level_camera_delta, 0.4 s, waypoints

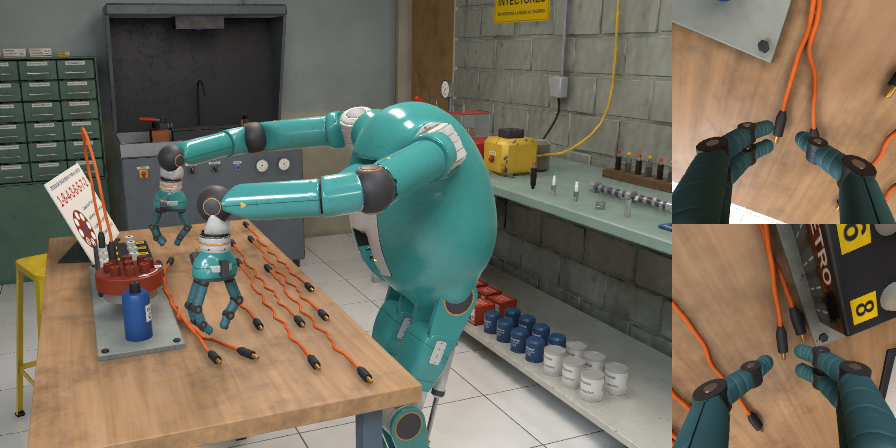R -473 524 1907, -10 99 6, -99 -10 -2, 23, tips 0 -20 146, 12 19 147, -12 20 146. L -244 523 1286, -5 100 -8, 78 8 62, 23, tips 0 21 145, 12 -19 147, -12 -19 146. Base. Camera 595, 0 25 97, 100 1 0

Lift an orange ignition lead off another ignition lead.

R497506504509496496501t500500500i500500500m500500500 L504508485495504492499t500500500i500500500m500500500 B500500500
